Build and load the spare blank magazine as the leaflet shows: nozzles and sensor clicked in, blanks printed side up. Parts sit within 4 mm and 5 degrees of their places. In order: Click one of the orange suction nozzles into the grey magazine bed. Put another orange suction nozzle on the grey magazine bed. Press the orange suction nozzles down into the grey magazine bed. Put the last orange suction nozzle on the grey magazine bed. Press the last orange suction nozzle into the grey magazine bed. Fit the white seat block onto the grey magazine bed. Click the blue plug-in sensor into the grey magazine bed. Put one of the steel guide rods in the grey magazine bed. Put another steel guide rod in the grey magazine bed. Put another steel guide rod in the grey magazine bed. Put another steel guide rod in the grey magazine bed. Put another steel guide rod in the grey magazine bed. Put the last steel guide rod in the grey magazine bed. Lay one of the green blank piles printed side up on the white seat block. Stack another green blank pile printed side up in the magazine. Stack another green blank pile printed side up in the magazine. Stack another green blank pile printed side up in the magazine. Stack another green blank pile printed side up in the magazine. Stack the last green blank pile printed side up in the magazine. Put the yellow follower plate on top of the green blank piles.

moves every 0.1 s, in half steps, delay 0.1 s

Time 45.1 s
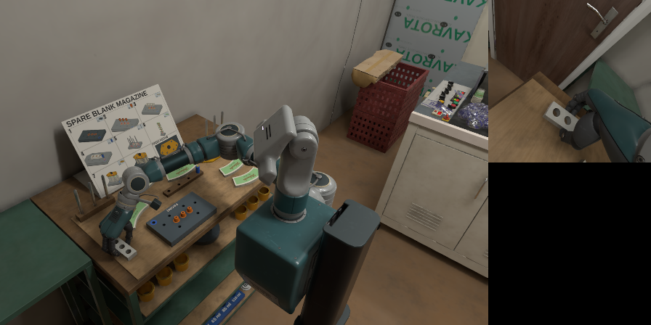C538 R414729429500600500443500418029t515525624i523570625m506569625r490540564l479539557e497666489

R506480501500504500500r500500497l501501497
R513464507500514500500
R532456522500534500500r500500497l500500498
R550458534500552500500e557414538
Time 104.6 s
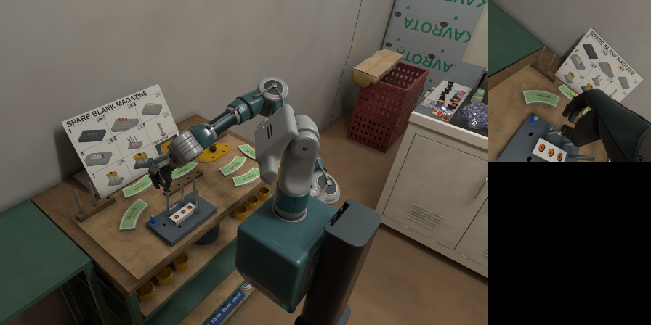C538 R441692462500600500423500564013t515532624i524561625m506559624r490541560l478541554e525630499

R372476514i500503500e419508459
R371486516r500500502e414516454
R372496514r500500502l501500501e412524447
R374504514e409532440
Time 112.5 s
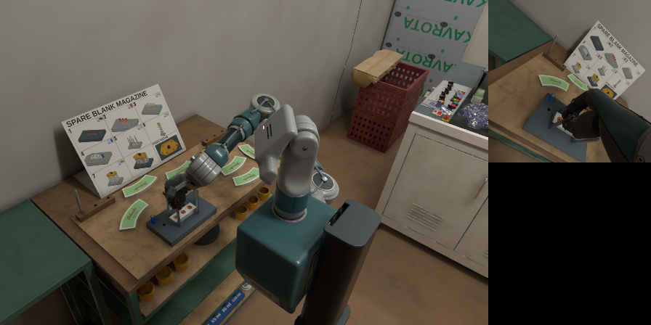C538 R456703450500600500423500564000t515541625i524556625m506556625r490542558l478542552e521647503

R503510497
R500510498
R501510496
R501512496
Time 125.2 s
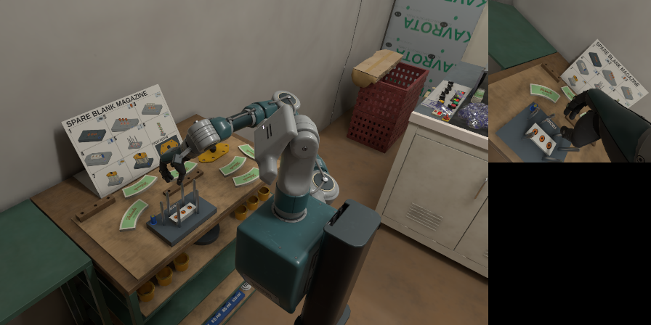C538 R454689467499600499412500547025t515526624i523568625m506567625r490542561l478540556e538646508

R569522604500512498500t500484500i500515500m500516500r500498503
R567528601502512498500t500490500r500500502l500500501
R567532601502512500500
R568534599500512500500r500500501l501500501
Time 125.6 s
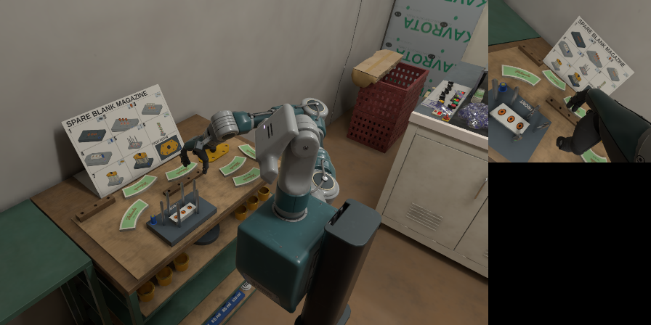C538 R468694490500600500416500555060t515509624i523585625m506585625r490540565l478540558e562653511

R568538599500512500500
R566542599500512500500
R566544599502512500500l500499501
R564544597502512498500
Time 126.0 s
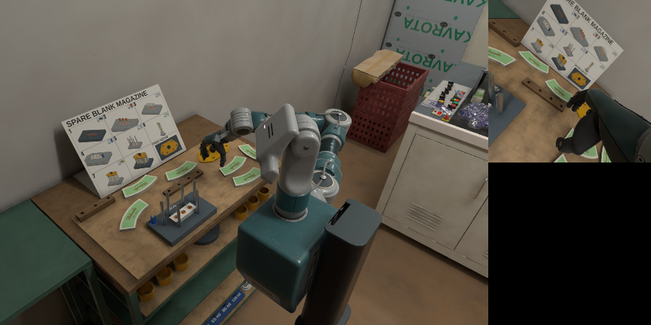C538 R484703514499600500422500562062t515508624i523585625m506585625r490540566l479540559e587662506

R562546590500510498500
R555546582500510500500
R545546565502508500500
R534542549502506500500
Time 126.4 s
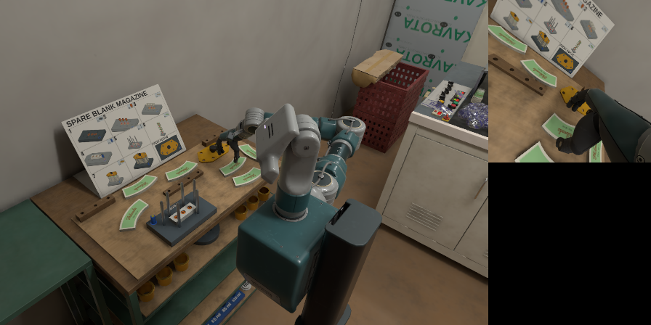C538 R494712531500600500426500567062t515508624i523585625m506585625r490540566l478539560e595664502

R519536527
R508528510
R500516500
hold
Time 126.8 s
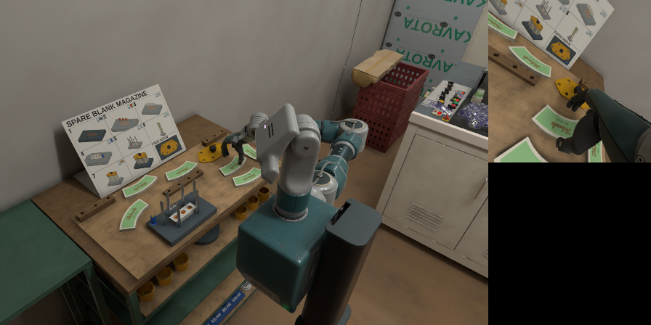C538 R498719536500600500427500569062t515508624i523585625m506585625r490540566l478539560e597665501

hold
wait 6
R501508496
R501520496500502500500
R503532497
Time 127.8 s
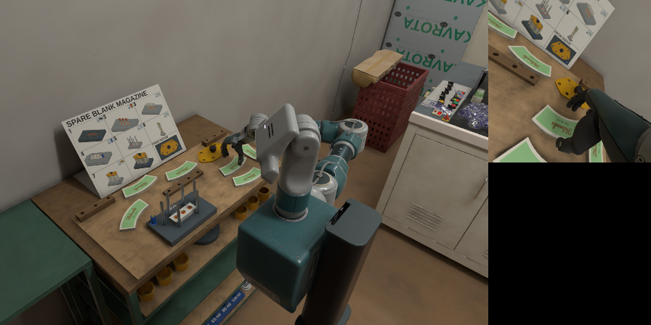C538 R498720536499600500427499569062t515508624i523585625m506585625r490540566l478539560e597665501

R503536497t500503500i500497500m500498500
R503532497t500505500i500494500m500495500
R501526496t500505500
R498514498t500505500i500495500m500495500
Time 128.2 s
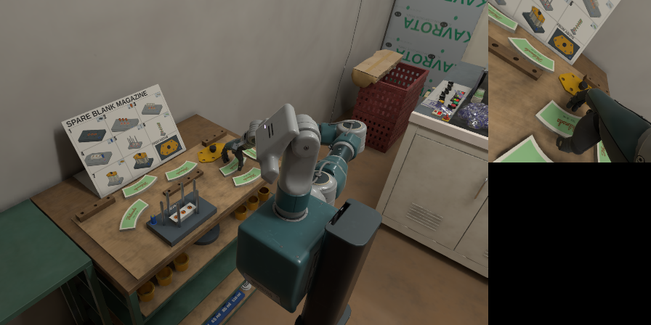C538 R498727536500600500428500569057t515511624i523582625m506583625r490540566l478539560e597666501

Rt500504500i500495500m500496500
R501500496t500504500i500495500m500496500
Rt500499500i500496500m500501500
Rt500503500i500499500m500499500
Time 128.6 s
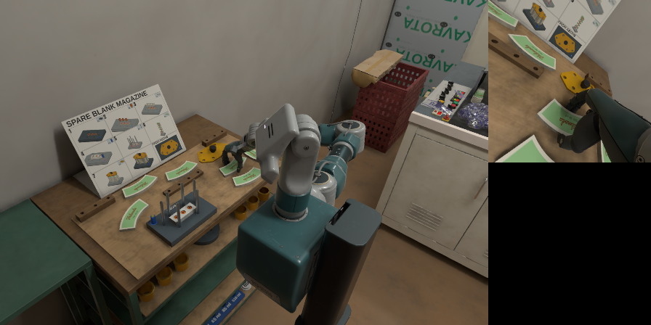C538 R498729536499600500428500569048t515514624i523577625m506579625r490540566l478539560e597666501

Rt501508499i500499500m500497500r500500498l501500498
Rt501514498i500497499m500495499r500500497
R500498498t501512498i500496499r500500497l501500497
R500494498t501512499i499493499m500494499r500500497
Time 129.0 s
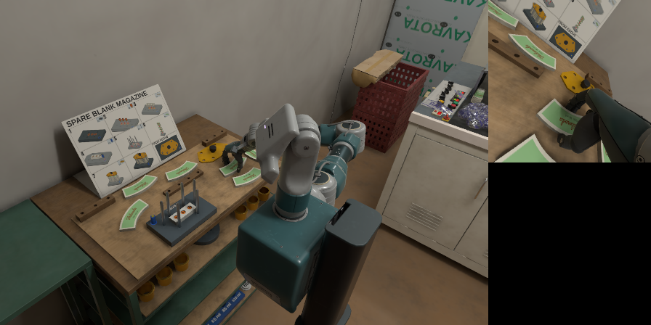C538 R498729536499600500428500569047t515516624i524577625m506579625r490540565l479539558e597666501

R500478498m500493499r500500497l501500497
R497458493t500511499r500500497
R489438477r500500497l500500498
R477426458r500500497l500500498
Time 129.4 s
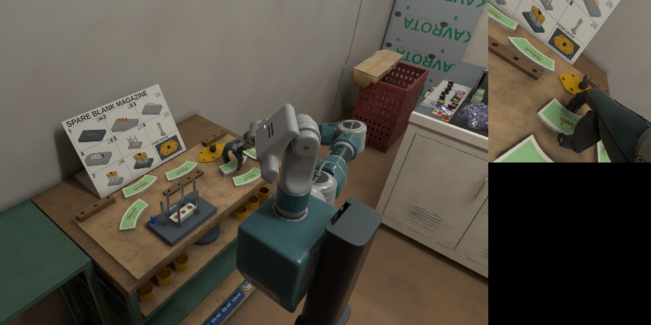C538 R498725536499600500428500569046t515515624i523576625m507578625r490540561l480539555e597666501

R460422431500502498500
R449424410r500501498l500501498
R443430399500504500500
R443434397
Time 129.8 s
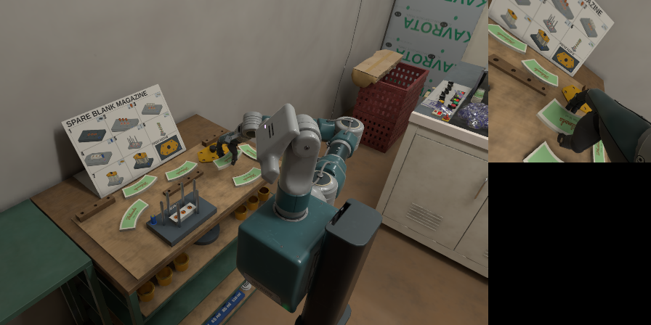C538 R491710523500600500429500570046t515515624i523576625m507578625r491540558l479540553e592664504

R442438395500502500500i500495500r499501499l500501499e422456525
R440442394500502500500e411442523
R440442392500504500500e399450520
R439450390i500494499r500502499l500501499e386458513
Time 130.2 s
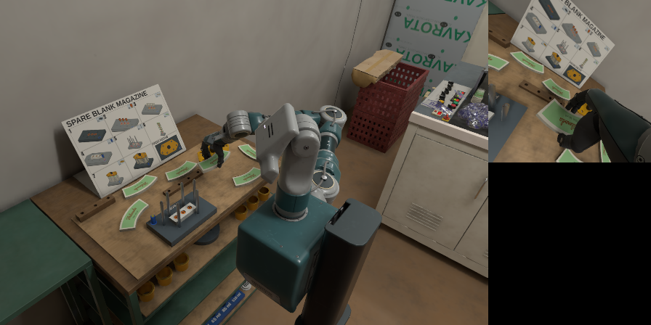C538 R478697502499600501430499572046t515515624i524576625m507578625r490541557l478541551e576657509

R437454389500504500500
R437462389
R439472390500502500500
R443486397500502500500e381466473
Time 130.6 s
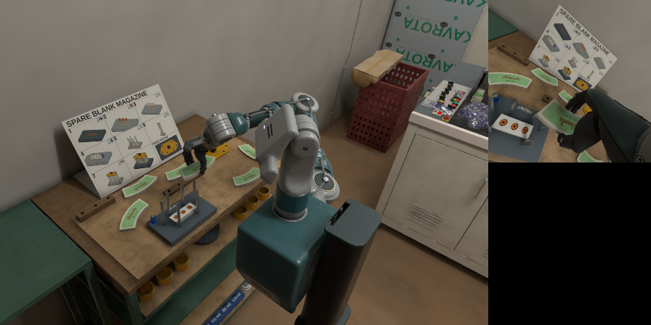C538 R466688479500600501432499573046t515515624i524576625m507578625r490543556l478542550e550647510

R455510418500502500500e407482475
R468530442e436500483
R484540470
R494532488
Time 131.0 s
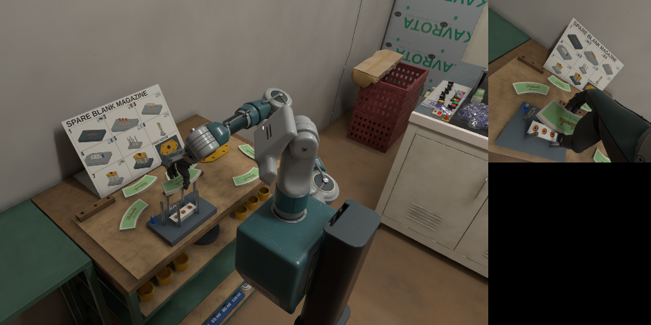C538 R456689462500600501433500574046t515515624i524576625m507578625r490543556l478542550e529643505

R501520496
hold
hold
hold
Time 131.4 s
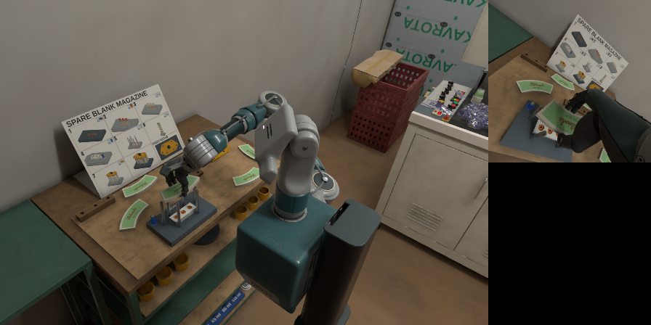C538 R455694460500600500433500574046t515515624i524576625m507578625r490543556l478542550e527645505

hold
R503510497500502500500
R505520497
R503528497
R500532498t502512498
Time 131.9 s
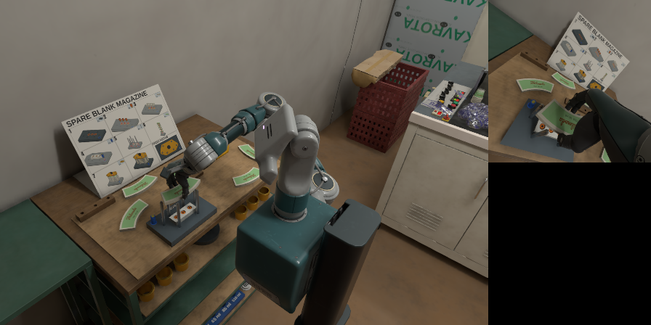C538 R456696460500600500434500575046t515515624i524576625m507578625r490543556l478542550e527647505

R501544496
R501552496
R500558498
R500558498e496528501
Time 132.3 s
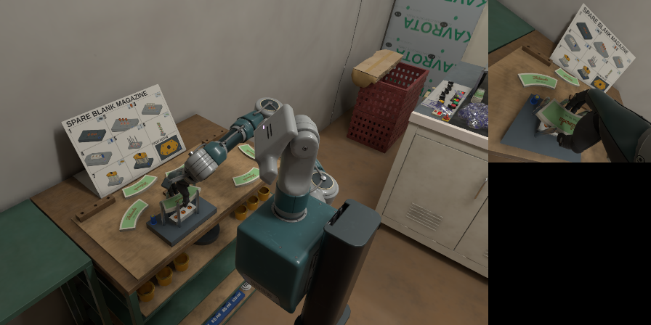C538 R456706460500600500434500575046t516515624i524576625m507578625r490543556l478542550e526652506

R500558498e494526499
R501550496
R500536498
R500520498
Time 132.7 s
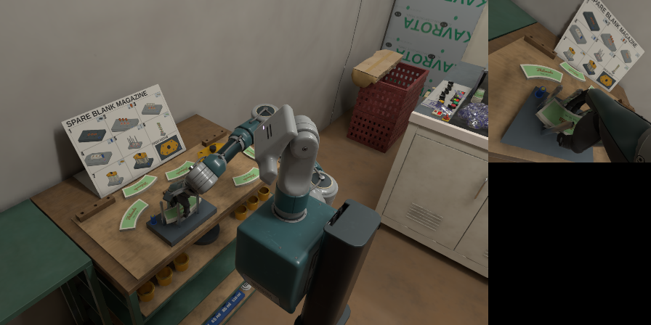C538 R456718460500600500434500575046t516515624i524576625m507578625r490543556l478542550e524659506

R500508498t500512499
hold
hold
hold
Rt500509499i499496499m500496499
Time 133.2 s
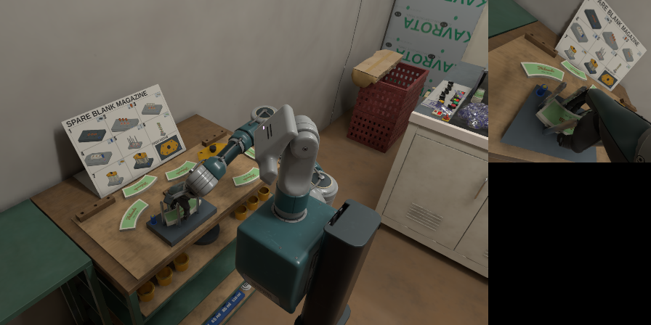C538 R456719460500600500434500575046t516515624i524576625m507578625r490543556l478542550e524659506

Rt500503500i500499500m500499500
Rt500499500i500501500m500501500
Rt500499500i500501500m500501500
Rt500498500i500502500m500502500
R501496496t500498500i500502500m500502500
R501476496t500496500i500504500m500504500
R498450498t500497500i500504500m500503500r500499502l500499502
R498420498t500499500r500499504l500499503e509454498
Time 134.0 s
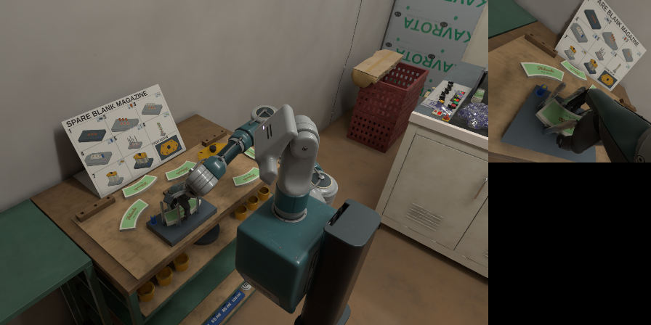C538 R456718460500600500434500575053t516512625i524579625m507581625r490543556l478542550e524659506

R498400500i500502500r500497505l501498506e513442497
R482400514t499500500r500499506l501499503
R460420534t499498500i500503500m499502500l500500502
R432462556500498500500r500501503l500500502
